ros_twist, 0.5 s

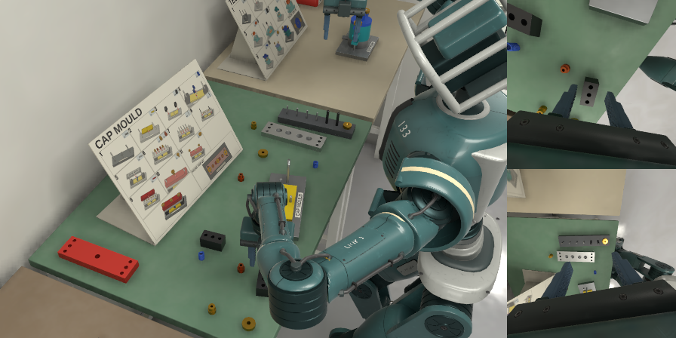R 379 -380 301, 0 0 -100, -97 -25 0, 70. L 332 258 67, 1 0 -100, -97 -26 -1, 50. Base. Camera 61 967 1046, 29 -68 -68, -92 -40 1

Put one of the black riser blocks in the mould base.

right_twist: {linear: {x: 0.000, y: 0.000, z: 0.000}, angular: {x: 0.00, y: 0.00, z: 0.00}}
right_gripper: {position: 0.070}
left_twist: {linear: {x: -0.006, y: 0.025, z: -0.012}, angular: {x: 0.00, y: 0.00, z: 0.01}}
left_gripper: {position: 0.050}
cmd_vel: {linear: {x: 0.000, y: 0.000}, angular: {z: 0.000}}
